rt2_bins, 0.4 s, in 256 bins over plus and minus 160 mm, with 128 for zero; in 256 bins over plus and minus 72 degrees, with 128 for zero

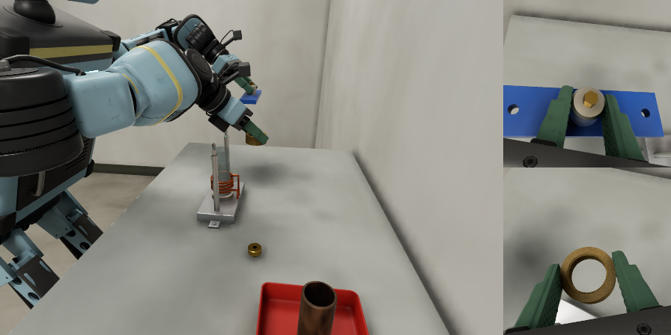R 572 16 1040, 59 42 -68, 57 -82 -1, 49. L 529 264 1105, 75 -13 -65, -18 -98 -1, 29. Base. Camera 636 -626 1251, -11 90 -42, 99 12 1

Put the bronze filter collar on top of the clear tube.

0 73 118 143 128 127 91 165 128 128 128 128 128 128 254 128 128 128
